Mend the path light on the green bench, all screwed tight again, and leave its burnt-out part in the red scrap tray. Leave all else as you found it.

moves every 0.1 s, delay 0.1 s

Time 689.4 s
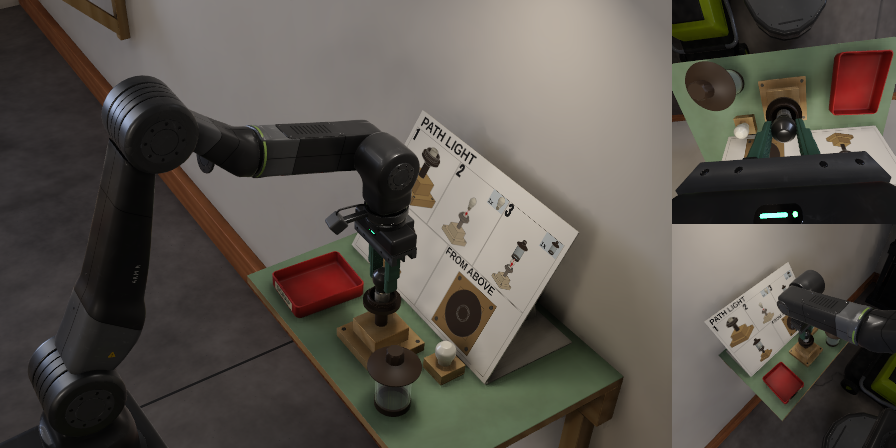C538 R519758535500600500440500580033e439663505

R498499499500447500500
R498499499500446500500
R498499499500446500500
R498499499500446500500
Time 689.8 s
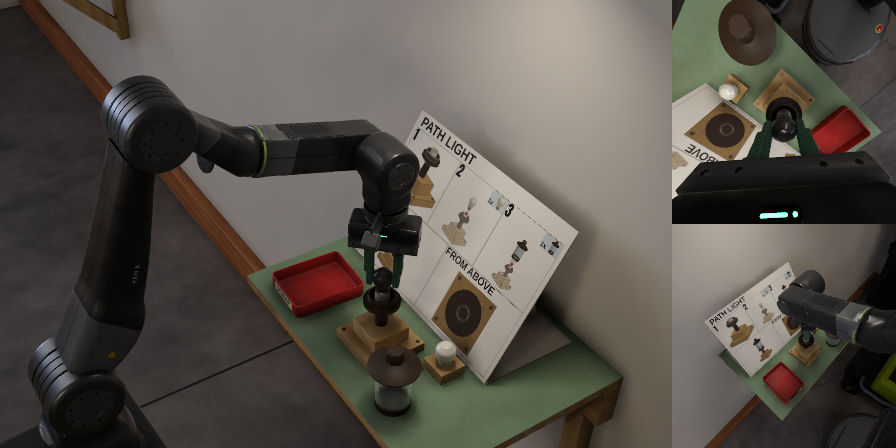C538 R519758535500600500401500510033e439663505

R498499499500446500500
R498499499500447500500
R498499499500447500500
R499499499500446500500
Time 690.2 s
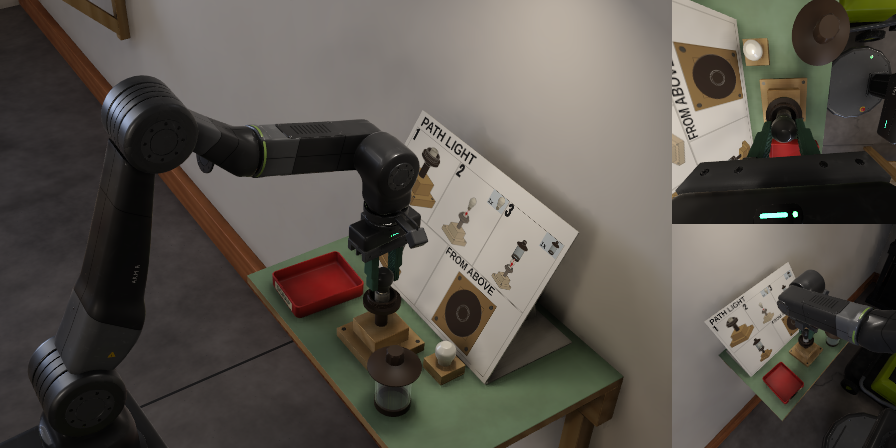C538 R519758535500600500425500434033e439663505

R499499499500446500500
R499499499500446499500
R499499499500448499500
R499499500500465500500
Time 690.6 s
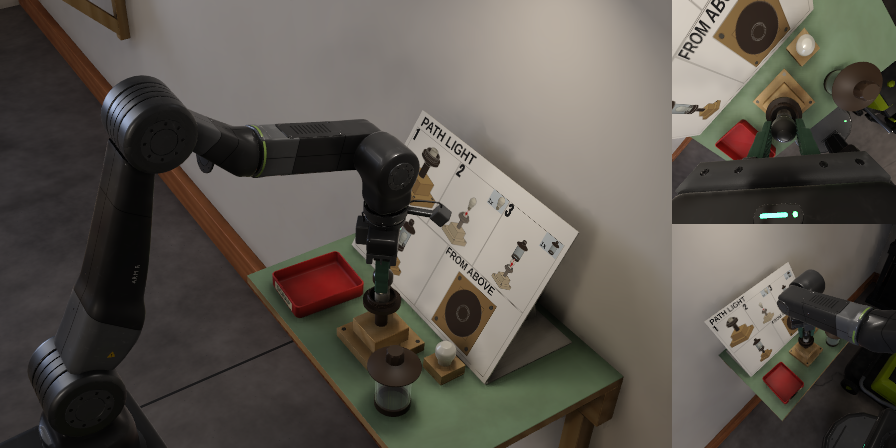C538 R519758535500600500497500400033e439663505

R499499500500486500500
hold
hold
R499499500501500500510
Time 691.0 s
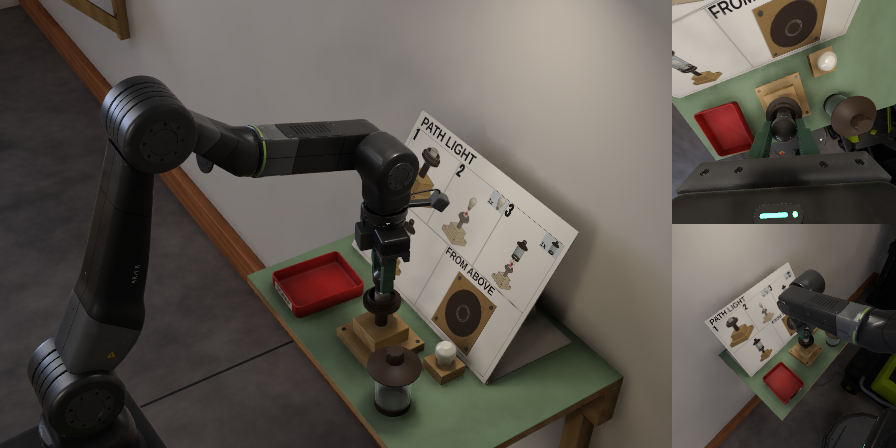C538 R519758535500600500529500404033e439663505

hold
hold
hold
hold
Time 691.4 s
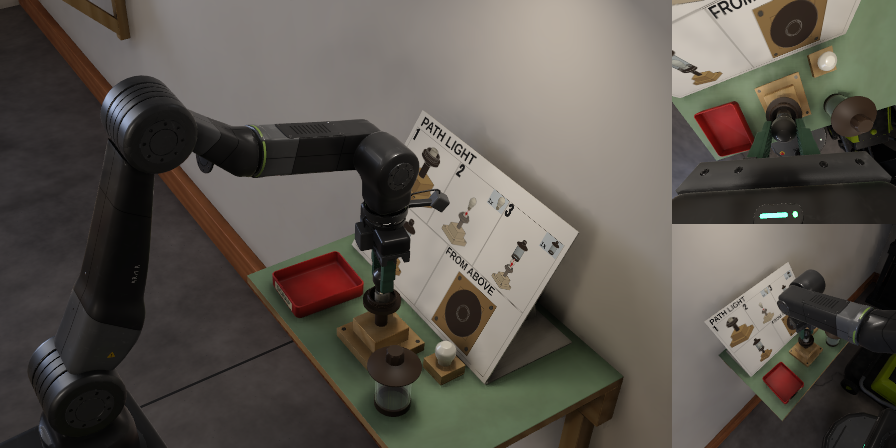C538 R519758535500600500529500404034e439663505

hold
R499500499500502500500
R499500499500519500500
R499499499500540500500
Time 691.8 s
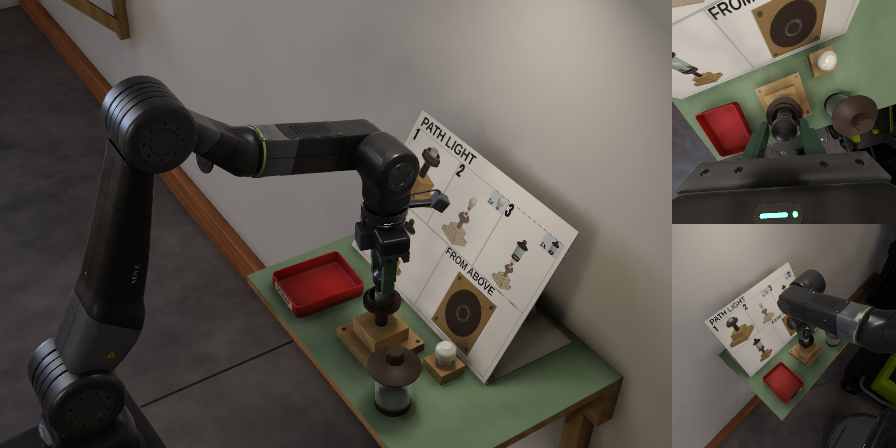C538 R519758535500600501524501403043e439663505

R499499499500551500500
R499499500500553500500
R499500500500554500500
R499500500500554500500
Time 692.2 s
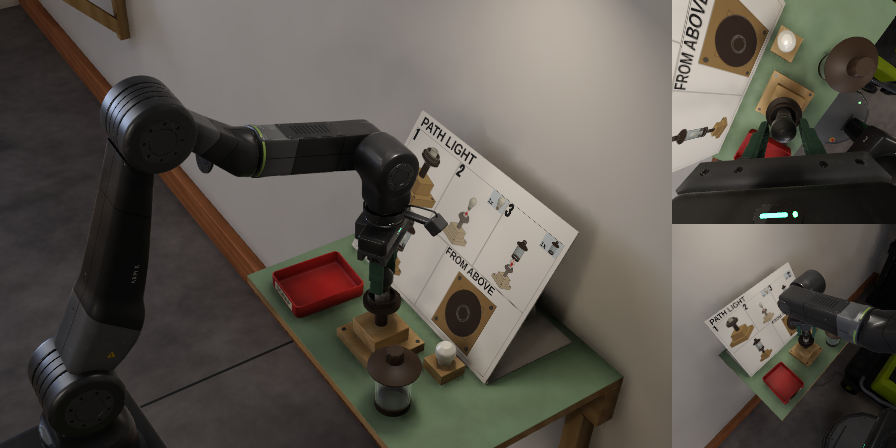C538 R519758535500600500450500413043e438663505

R499499499500554500500
R499499499500552500500
R499499500500535500500
R499499500500514500500
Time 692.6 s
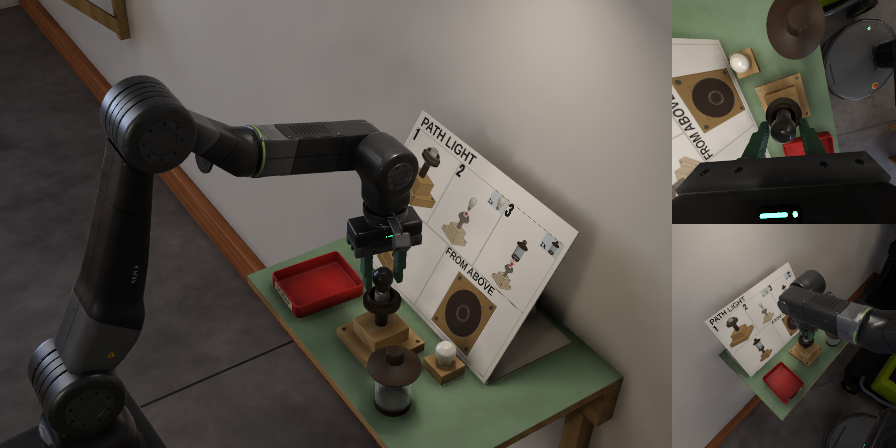C538 R519758535500600500404500473043e438663505

hold
hold
R499500500501499500484
hold
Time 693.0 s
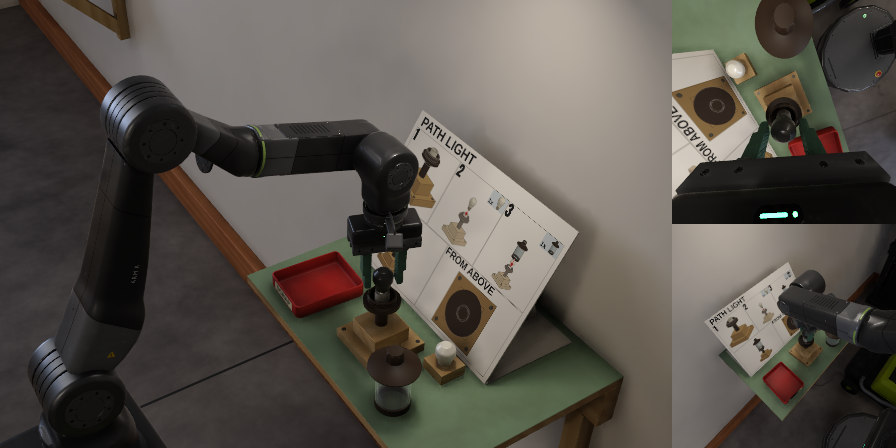C538 R519758535500600500402500479043e438663505

R499499499500500500500
hold
R498499499500498500500
R498498499500481500500
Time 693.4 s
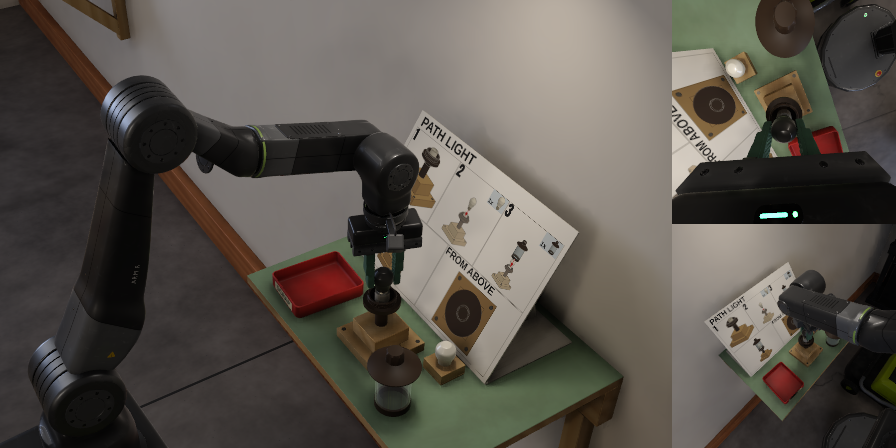C538 R519758535500600501402500478033e438663505

R498498499499460500492
R498498499499449500500
R498497499500446500500
R499497499500445500500
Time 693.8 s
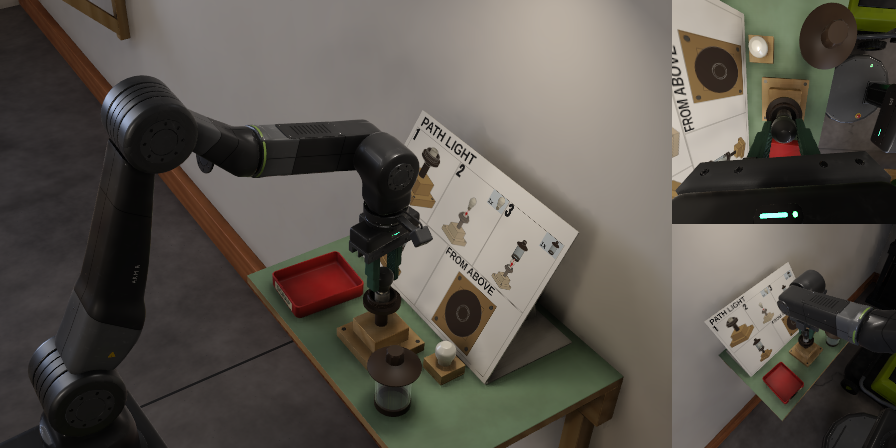C538 R519758535500600501432500427033e438663505

R499497499500445499500
R499496499500446499500
R499496500500448500500
R499498500500465500500
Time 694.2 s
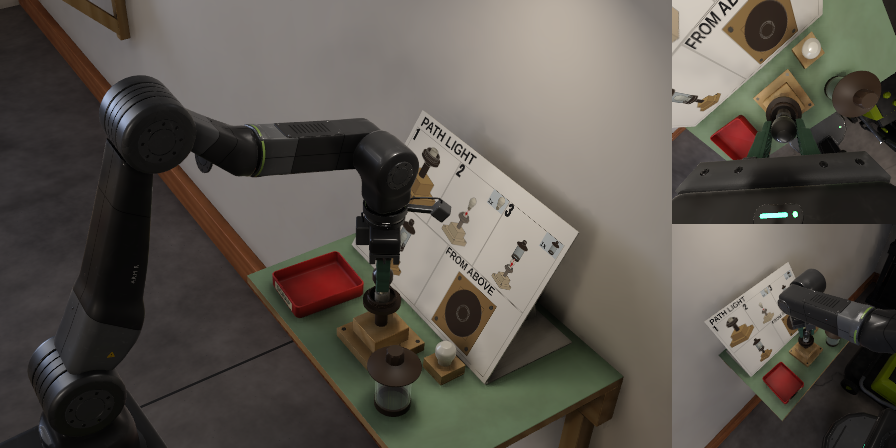C538 R518757535500600501507501400033e438663505

R499498500500486500500
R499497499
R499497499
hold
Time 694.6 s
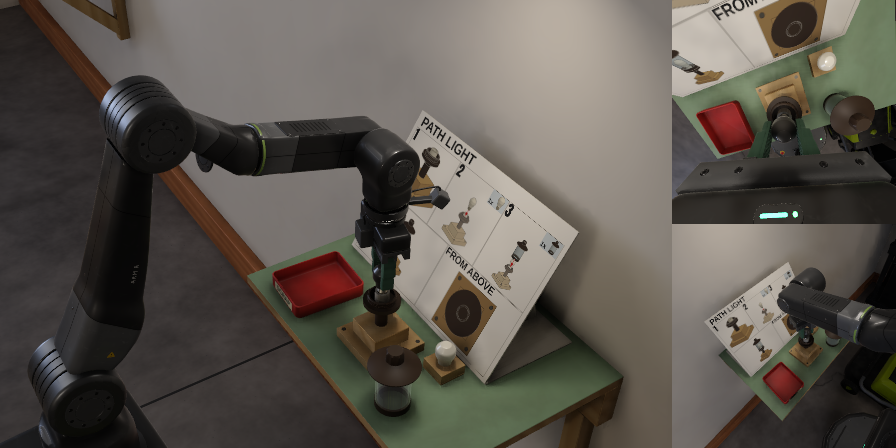C538 R519756535500600500529501404033e438663505

R499498500
hold
hold
R499491499
R497482501
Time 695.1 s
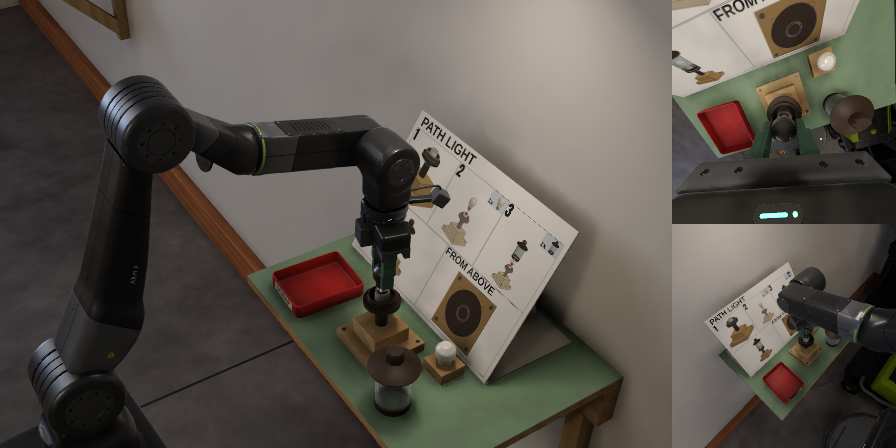C538 R519756535500600500529501404033e438663505

R491479508501498498500
R484482517502495496500
R478489526505493493500
R475496531508492490500
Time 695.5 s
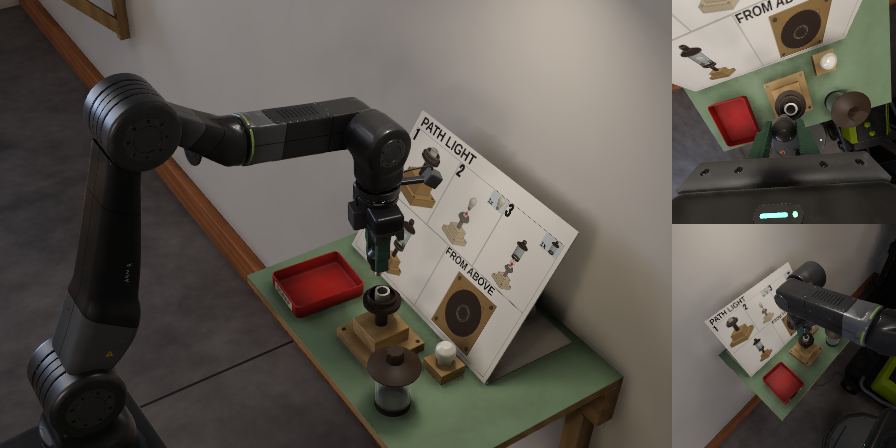C538 R515748539503600502532501405033e432661503

R475498530509492489500
R477498528510492489500
R479500527511493488500
R480502526512493488500
